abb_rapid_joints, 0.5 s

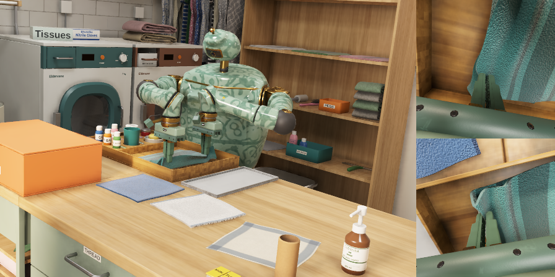R joints 106 -2 -89 49 -126 113 -146, 617 1 48, 0 0 -100, -36 -93 0, 5. L joints 96 25 -77 115 133 -128 114, 430 66 47, 1 0 -100, -35 -94 -1, 4. Torso joints 228. Base. Camera 2246 775 545, -91 -35 -22, -38 92 8
T_ROB_R: MoveAbsJ [105.9,-1.7,-89.0,48.7,-125.5,113.1,-145.8], vmax, fine, tool0;
T_ROB_R: g_MoveTo 4.5;
T_ROB_L: MoveAbsJ [95.8,24.8,-76.6,114.9,133.5,-128.1,114.0], vmax, fine, tool0;
T_ROB_L: g_MoveTo 3.9;
Set_torso [228.3];
Set_base [0.0,0.0,0.0];

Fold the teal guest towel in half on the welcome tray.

T_ROB_R: MoveAbsJ [104.9,-4.6,-89.3,43.8,-125.5,111.9,-147.2], vmax, fine, tool0;
T_ROB_R: g_MoveTo 0.0;
T_ROB_L: MoveAbsJ [92.9,26.4,-75.1,115.0,132.4,-129.6,112.9], vmax, fine, tool0;
T_ROB_L: g_MoveTo 2.2;
Set_base [-0.3,0.0,0.0];
